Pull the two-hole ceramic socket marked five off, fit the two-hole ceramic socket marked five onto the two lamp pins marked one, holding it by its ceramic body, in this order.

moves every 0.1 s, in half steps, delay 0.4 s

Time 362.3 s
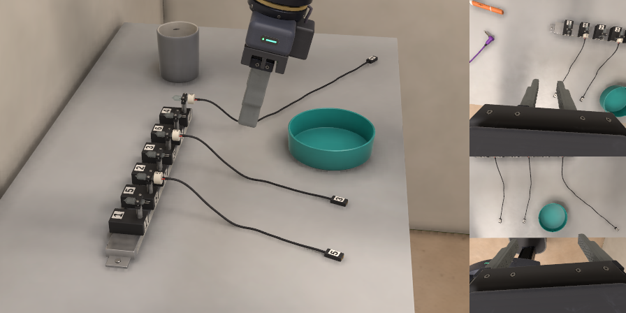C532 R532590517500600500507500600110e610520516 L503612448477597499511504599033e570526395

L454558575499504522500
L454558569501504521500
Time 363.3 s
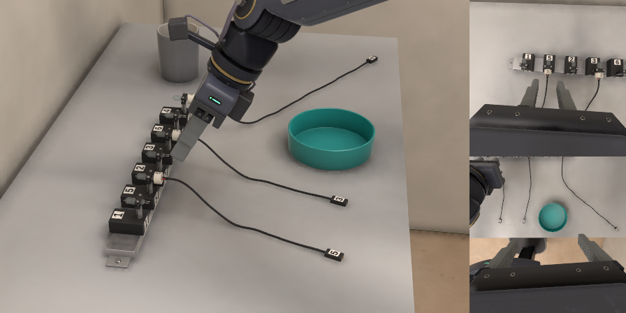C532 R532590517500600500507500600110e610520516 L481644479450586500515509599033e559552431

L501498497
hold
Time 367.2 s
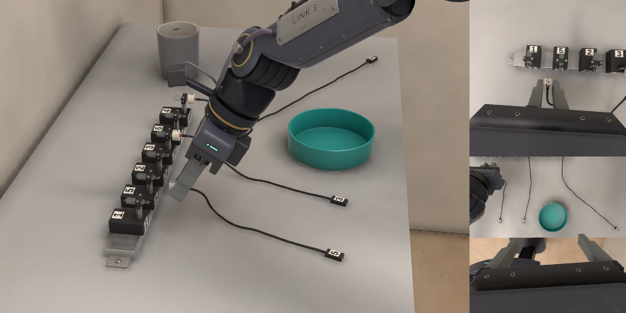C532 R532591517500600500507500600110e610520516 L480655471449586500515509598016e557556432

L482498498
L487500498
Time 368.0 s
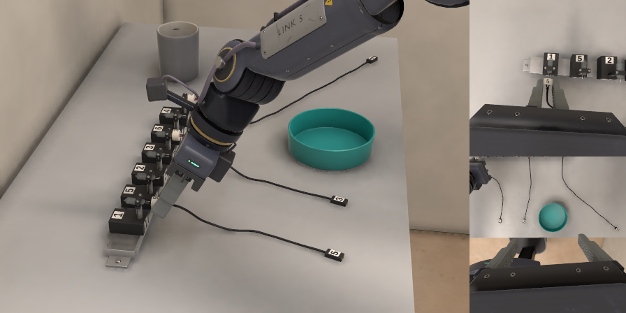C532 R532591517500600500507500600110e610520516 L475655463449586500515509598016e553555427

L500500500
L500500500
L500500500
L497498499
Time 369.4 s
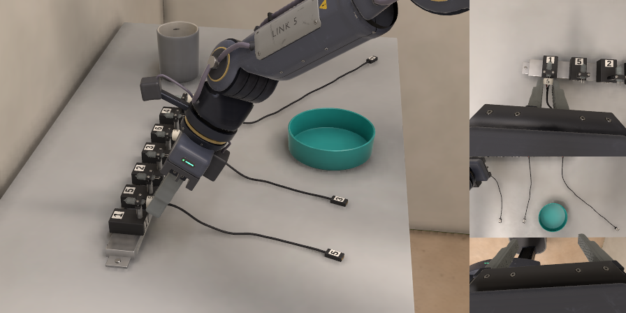C532 R533590517500600500507500600110e610520516 L473656464450587499515509598016e552557426

hold
hold
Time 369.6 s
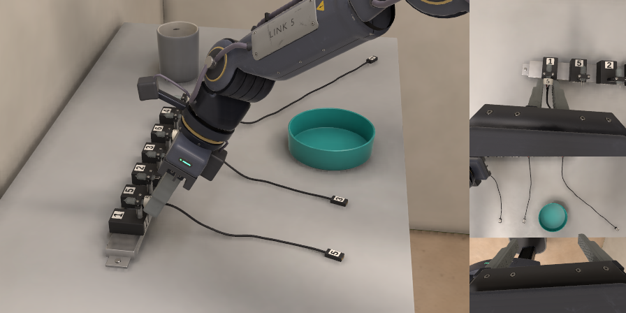C532 R532591517500600500507500600110e610520516 L472656464450587499515509598016e551557426

L497500499
L500500500
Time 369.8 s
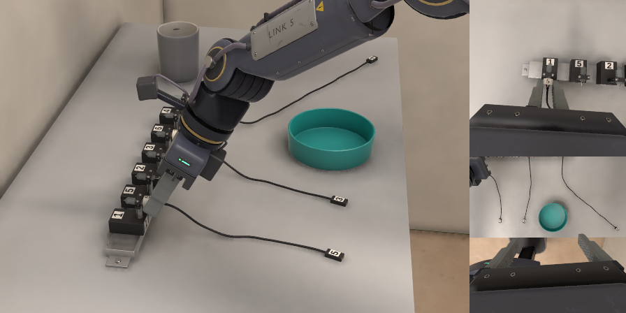C532 R533590517500600500507500600110e610520516 L472656464450587499515509598016e551558426

L502500499
L504500499
hold
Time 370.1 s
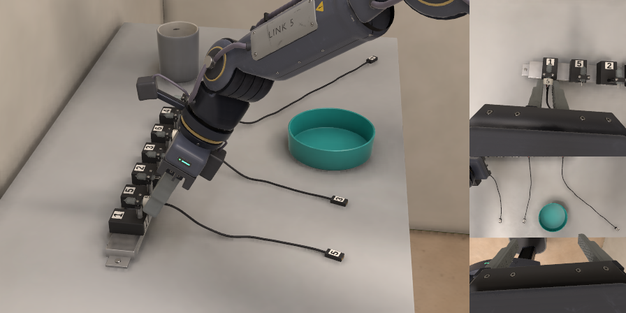C532 R532590517500600500507500600110e610520516 L472656464450587499515509598016e551558426

hold
L504500499500500500518
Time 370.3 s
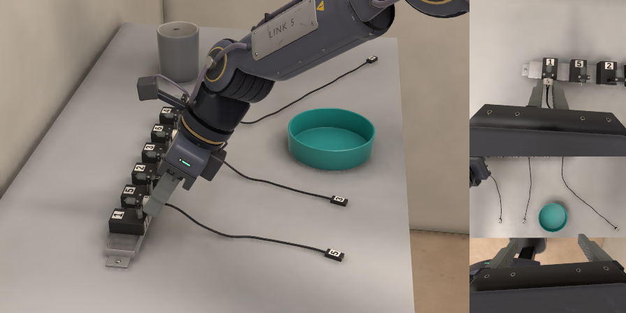C532 R532591517500600500507500600110e610520516 L472656464449586499515509598016e551557426

hold
hold
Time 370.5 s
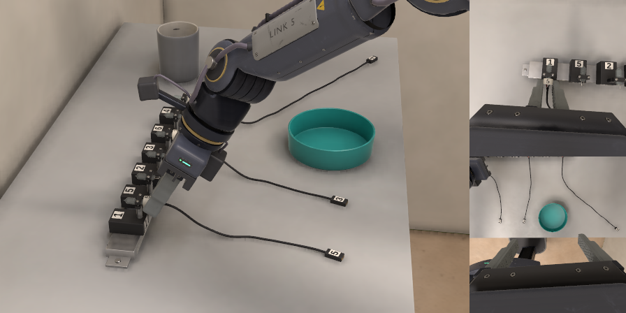C532 R532591517500600500507500600110e610520516 L472656464449586500515509598016e551557426

hold
hold
L501496497
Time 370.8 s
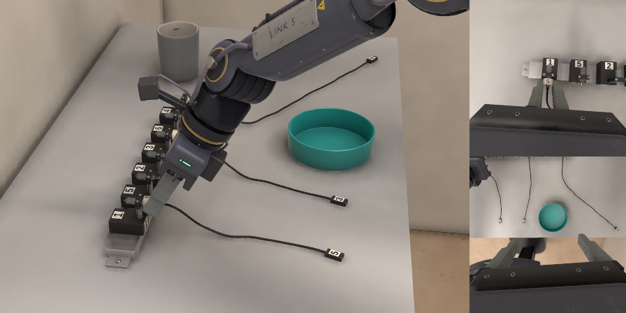C532 R532591517500600500507500600110e610520516 L472656464449586499515509598016e552557427

L501494497
L509484497
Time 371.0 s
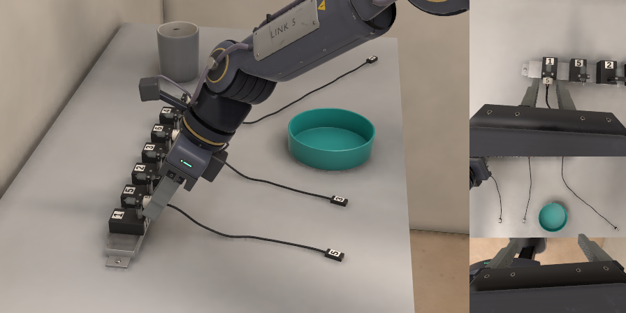C532 R532591517500600500507500600110e610520516 L473656464449586499515509598034e552557427

L518472498
L525458500
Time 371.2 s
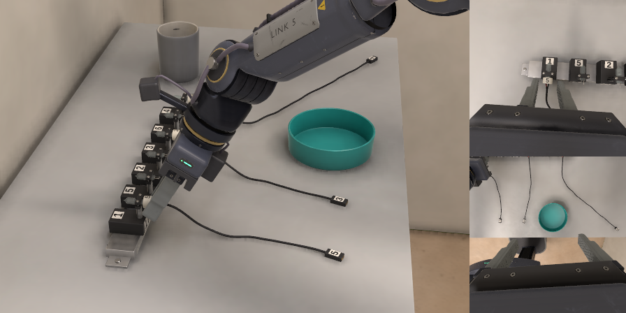C532 R532590517500600500507500600110e610520516 L473656464449586499515509598034e552557427

L531448498
L539440497e526452476
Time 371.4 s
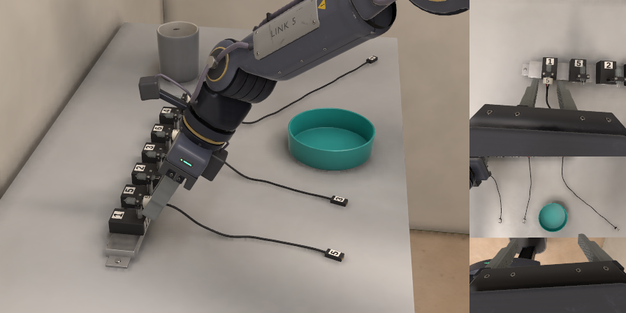C532 R532590517500600500507500600110e610520516 L473655464449586499515509598034e552557427

L543434496e531448472
L542438494e534452477
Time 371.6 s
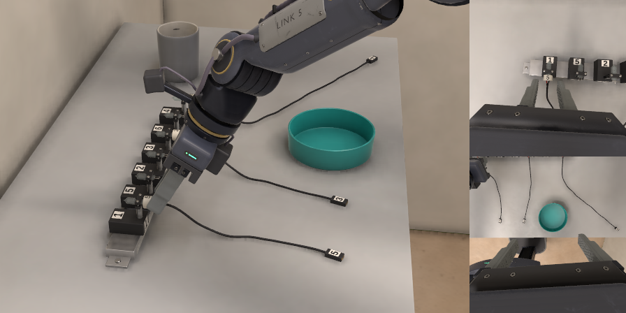C532 R532590517500600500507500600110e610520516 L475652464449586500515509598034e553554426

L540442494
L534452494
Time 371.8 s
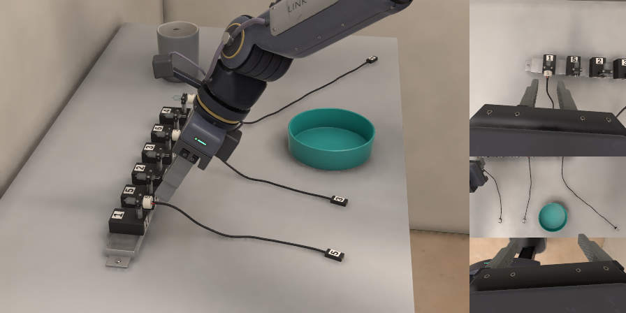C532 R532591517500600500507500600110e610520516 L478646464449586500515509598034e556550425

L526464495
L515480495
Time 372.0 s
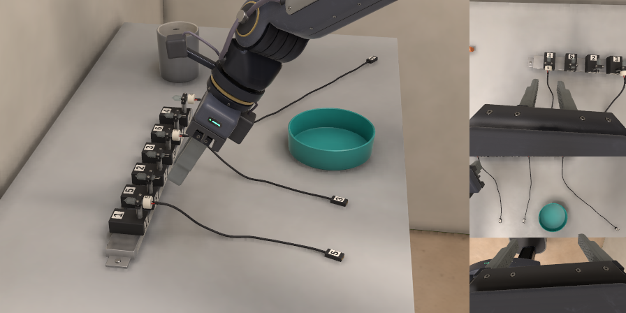C532 R532590517500600500507500600110e610520516 L482640464449586500515509598034e559544422

hold
L501498497
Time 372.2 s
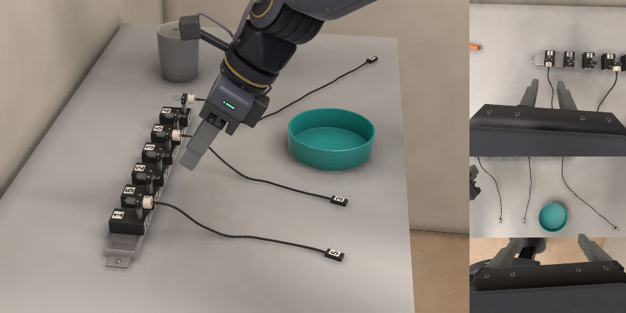C532 R532590517500600500507500600110e610520516 L486634463449586500515509598034e563540420

hold
hold
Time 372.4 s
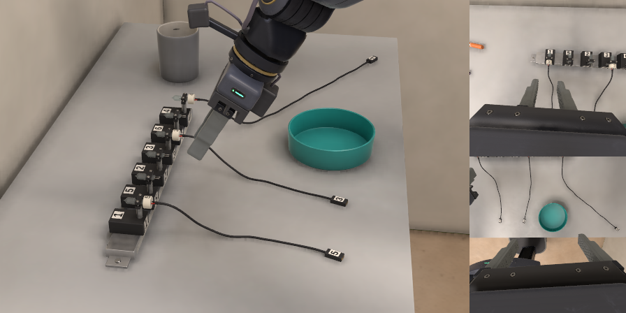C532 R532590517500600500507500600110e610520516 L489631463449586500515509598034e566537419

hold
hold
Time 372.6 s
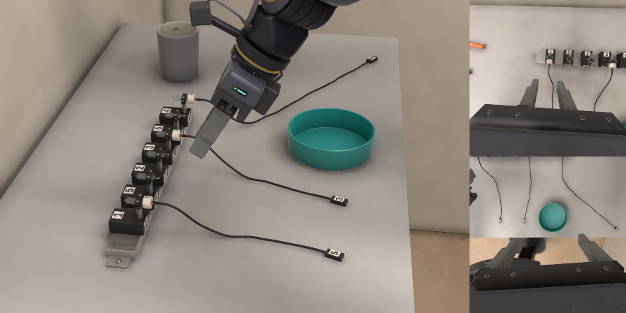C532 R532590517500600500507500600110e610520516 L489631463449586500515509598034e566536418

hold
hold
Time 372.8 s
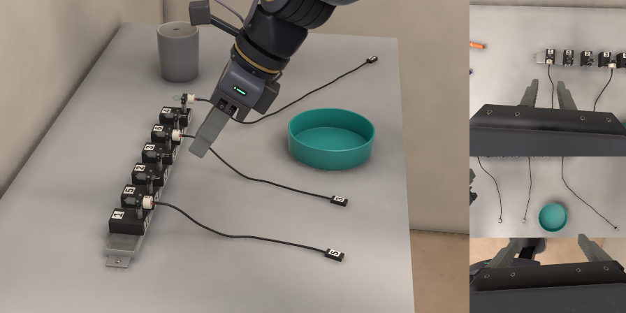C532 R532591517500600500507500600110e610520516 L489630463449586499515509598034e566536418

hold
hold
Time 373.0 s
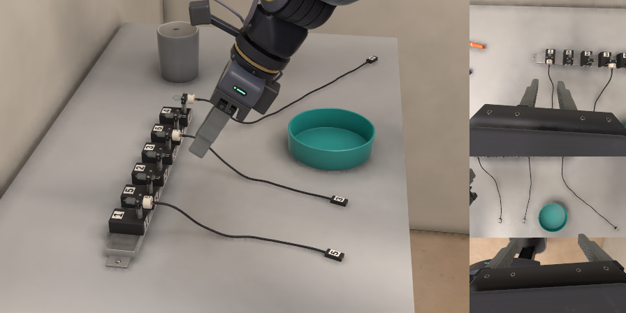C532 R532591517500600500507500600110e610520516 L489630463449586499515509598034e566536418

hold
hold
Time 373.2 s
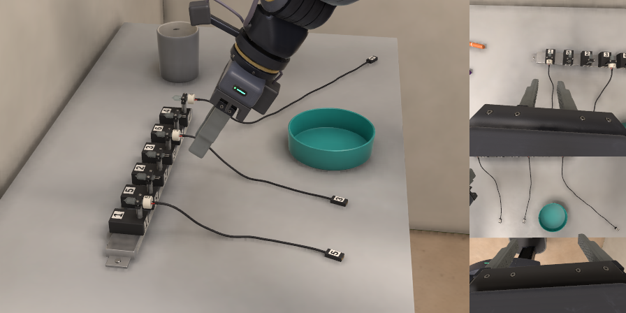C532 R532591517500600500507500600110e610520516 L489630463449586499515509598034e566536418

hold
hold
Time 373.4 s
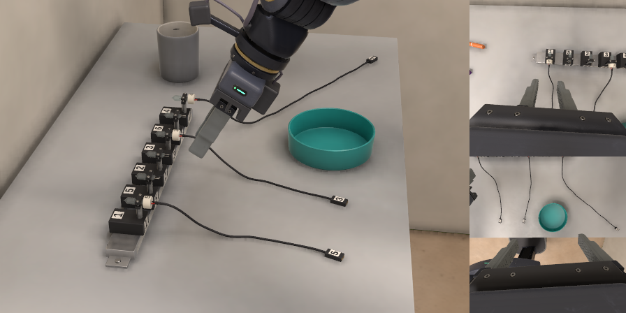C532 R532591517500600500507500600110e610520516 L489630463449586499515509598034e566536418

done
